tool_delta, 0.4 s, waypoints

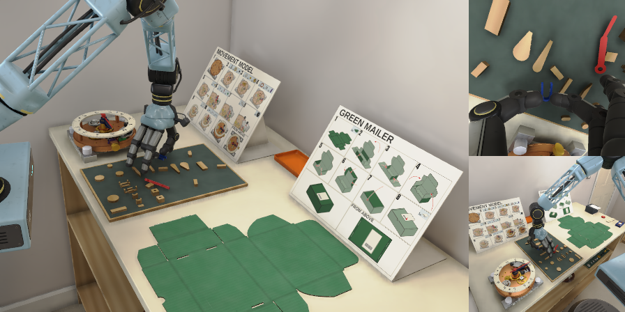R -202 760 1396, -6 99 -9, -55 -10 -83, 10, tips 0 -19 158, 30 97 175, 0 15 160, -30 99 175. Base. Camera 804, 2 47 88, 100 -5 0

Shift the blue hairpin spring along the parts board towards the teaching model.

R466500494498493552490t500506496i500498501m500491495r500496502 B500500500
